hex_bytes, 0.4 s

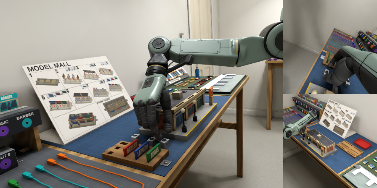R 37 232 557, 17 98 -13, -62 0 -79, 17, tips 20 31 149, 20 82 150, 8 53 90, -13 49 80. Base. Camera 281, -2 21 98, 99 10 0

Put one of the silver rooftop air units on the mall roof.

7BA8059357FB80281BD95800800800800800800800800800800800800800800800
